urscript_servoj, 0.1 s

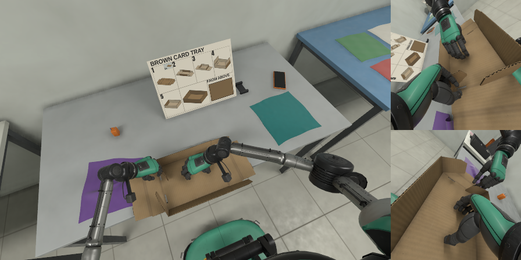R joints 49 24 -68 85 72 -54 -37, 436 50 816, 1 2 -100, 11 99 2, 74, tips 14 -5 123, 21 83 125, 4 85 125, -12 81 122, -27 83 109. L joints 33 44 -34 85 84 -72 -62, 482 219 849, 0 0 -100, -23 97 0, 3, tips 15 -34 124, 16 -60 125, 6 -44 74, -10 -40 66, -22 -39 60. Torso joints 313. Base. Camera 201 111 1601, 49 -15 -86, -34 -94 -4
servoj([0.8469, 0.4120, -1.1949, 1.4826, 1.2491, -0.9412, -0.6403]) # right
rq_move(59) # right
set_thumb([0.014, -0.005, 0.123]) # right
set_index([0.021, 0.083, 0.125]) # right
set_middle([0.004, 0.085, 0.125]) # right
set_ring([-0.012, 0.081, 0.122]) # right
set_little([-0.027, 0.083, 0.109]) # right
servoj([0.5794, 0.7719, -0.5942, 1.4812, 1.4582, -1.2547, -1.0777]) # left
rq_move(247) # left
set_thumb([0.015, -0.034, 0.124]) # left
set_index([0.016, -0.060, 0.125]) # left
set_middle([0.006, -0.044, 0.074]) # left
set_ring([-0.010, -0.040, 0.066]) # left
set_little([-0.022, -0.039, 0.060]) # left
set_torso([0.313])
set_base([0.000, 0.000, 0.0000])

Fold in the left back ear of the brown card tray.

servoj([0.8404, 0.4014, -1.2120, 1.4481, 1.2357, -0.9420, -0.6482]) # right
rq_move(129) # right
set_thumb([0.015, 0.017, 0.124]) # right
set_index([0.022, 0.077, 0.125]) # right
set_middle([0.004, 0.079, 0.126]) # right
set_ring([-0.012, 0.081, 0.121]) # right
set_little([-0.027, 0.083, 0.108]) # right
servoj([0.5870, 0.7653, -0.5972, 1.4696, 1.4571, -1.2582, -1.0805]) # left
rq_move(246) # left
set_index([0.015, -0.061, 0.125]) # left
set_ring([-0.011, -0.040, 0.066]) # left
set_little([-0.021, -0.039, 0.060]) # left
set_base([0.000, 0.000, 0.0004])
